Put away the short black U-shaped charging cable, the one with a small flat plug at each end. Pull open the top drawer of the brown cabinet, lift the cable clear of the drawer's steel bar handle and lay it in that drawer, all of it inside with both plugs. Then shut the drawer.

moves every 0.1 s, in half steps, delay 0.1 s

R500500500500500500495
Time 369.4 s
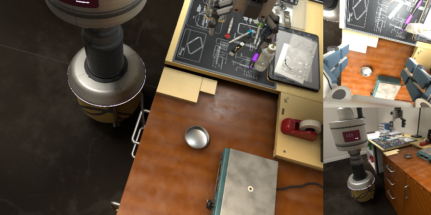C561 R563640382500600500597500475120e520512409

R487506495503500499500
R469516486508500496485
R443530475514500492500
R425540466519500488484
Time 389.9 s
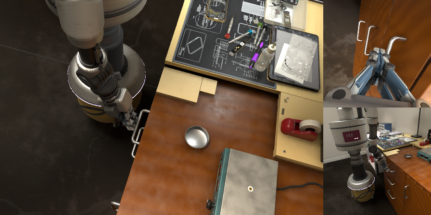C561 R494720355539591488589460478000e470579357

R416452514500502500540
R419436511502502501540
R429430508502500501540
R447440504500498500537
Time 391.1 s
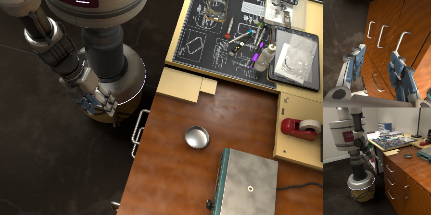C561 R473702358539591488589459478060e447561357

hold
hold
hold
hold
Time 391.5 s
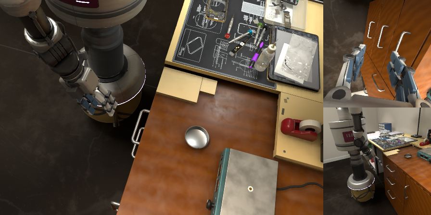C561 R473702358539591488589459478060e447561357

done
